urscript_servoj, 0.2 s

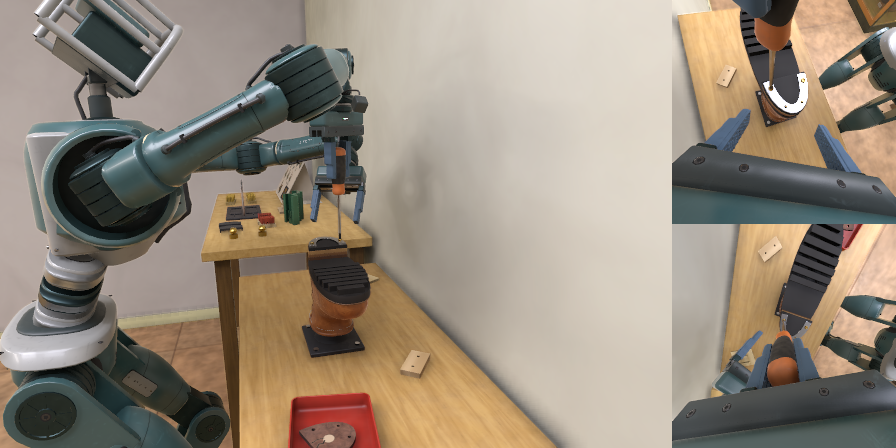R joints 118 27 -94 88 -65 99 -49, 455 -98 365, -1 1 -100, -93 -36 0, 27. L joints 87 14 -77 67 -63 91 106, 473 -30 255, -37 -44 -82, -76 64 1, 90. Torso joints 330. Base. Camera 101 -932 469, 37 90 -23, 92 -39 -3
servoj([2.0538, 0.4689, -1.6446, 1.5341, -1.1326, 1.7279, -0.8506]) # right
rq_move(192) # right
servoj([1.5217, 0.2391, -1.3467, 1.1752, -1.1021, 1.5969, 1.8534]) # left
rq_move(45) # left
set_torso([0.330])
set_base([0.000, 0.000, 0.0000])

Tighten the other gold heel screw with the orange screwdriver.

servoj([2.0882, 0.4652, -1.6973, 1.5368, -1.1027, 1.6973, -0.3663]) # right
rq_move(255) # right
servoj([1.5220, 0.2385, -1.3466, 1.1740, -1.1018, 1.5976, 1.8535]) # left
set_base([0.000, 0.000, -0.0002])
